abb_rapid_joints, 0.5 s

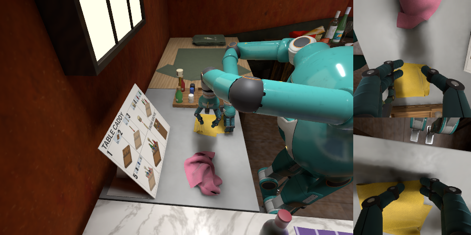R joints 79 52 -79 123 73 -80 -12, 346 -110 19, -1 2 -100, -18 98 2, 30, tips 0 -24 145, 12 23 146, -12 23 146. L joints 111 32 -93 90 -78 73 69, 449 -22 114, -1 0 -100, 99 -16 -1, 36, tips 0 27 145, 12 -25 147, -12 -26 147. Torso joints 463. Base. Camera 484 719 711, 11 -78 -61, -99 -11 -4
T_ROB_R: MoveAbsJ [79.2,52.4,-79.3,123.3,73.2,-79.7,-11.6], vmax, fine, tool0;
T_ROB_R: g_MoveTo 29.9;
T_ROB_R: Set_thumb [0.0,-23.9,145.1];
T_ROB_R: Set_index [11.5,23.4,146.5];
T_ROB_R: Set_middle [-11.5,22.9,146.3];
T_ROB_L: MoveAbsJ [110.9,31.9,-93.1,90.0,-77.9,72.7,69.2], vmax, fine, tool0;
T_ROB_L: g_MoveTo 35.7;
T_ROB_L: Set_thumb [0.0,27.1,145.2];
T_ROB_L: Set_index [11.5,-25.4,146.7];
T_ROB_L: Set_middle [-11.5,-25.9,146.6];
Set_torso [463.4];
Set_base [0.0,0.0,0.0];

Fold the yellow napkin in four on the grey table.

T_ROB_R: MoveAbsJ [78.7,52.1,-79.6,122.8,72.6,-79.4,-11.8], vmax, fine, tool0;
T_ROB_R: g_MoveTo 24.8;
T_ROB_R: Set_thumb [0.0,-20.7,145.9];
T_ROB_R: Set_index [11.5,18.4,146.5];
T_ROB_R: Set_middle [-11.5,18.9,146.3];
T_ROB_L: MoveAbsJ [111.0,31.8,-93.1,89.9,-77.9,72.7,69.1], vmax, fine, tool0;
T_ROB_L: g_MoveTo 36.0;
T_ROB_L: Set_thumb [0.0,27.2,145.2];
T_ROB_L: Set_index [11.5,-25.9,146.4];
T_ROB_L: Set_middle [-11.5,-26.1,146.5];
